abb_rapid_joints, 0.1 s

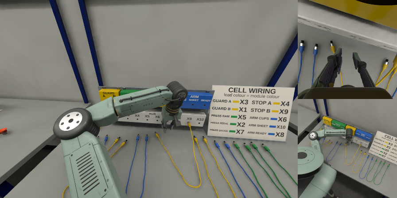R joints -54 108 73 115 -102 -95 -82, 679 -45 78, 20 5 -98, 30 -95 2, 30. Torso joints 571. Base. Camera 247 11 480, 88 10 -46, 12 -99 0
MoveAbsJ [-53.6,107.6,72.6,115.0,-101.9,-95.1,-81.9], vmax, fine, tool0;
g_MoveTo 30.0;
Set_torso [571.3];
Set_base [0.0,0.0,0.0];

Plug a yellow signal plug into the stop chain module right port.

MoveAbsJ [-57.4,106.8,74.0,117.2,-101.1,-94.5,-83.8], vmax, fine, tool0;
Set_torso [572.6];
Set_base [0.2,-0.1,0.0];
